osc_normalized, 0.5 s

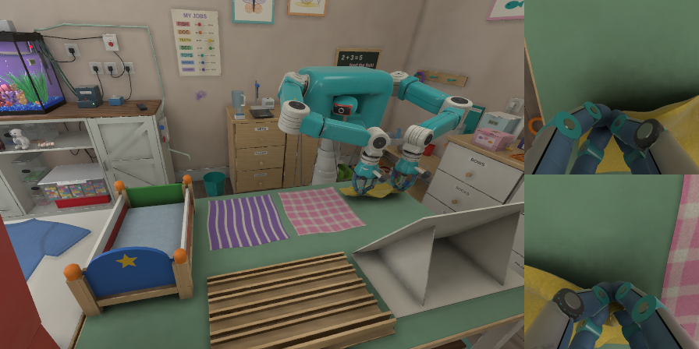R 458 -117 44, 0 0 -100, -73 -68 0, 3, tips 0 -6 124, 6 0 127, 0 10 124, -9 0 125. L 468 51 44, 0 0 -100, 68 -74 0, 0, tips 0 4 125, 10 0 125, 0 -8 126, -12 0 125. Base. Camera 1100 -691 546, -84 23 -50, 25 97 3

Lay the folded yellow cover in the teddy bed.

[-0.002, -0.004, 0.059, 0.000, 0.000, 0.000, 1.00, 0.000, 0.000, 0.000, 0.000, 0.000, 0.000, 0.000, 0.000, 0.000, 0.000, 0.000, 0.000, -0.004, -0.001, 0.057, 0.000, 0.000, 0.000, 1.00, 0.000, 0.000, 0.000, 0.000, 0.000, 0.000, 0.000, 0.000, 0.000, 0.000, 0.000, 0.000, 0.000, 0.000, 0.000]
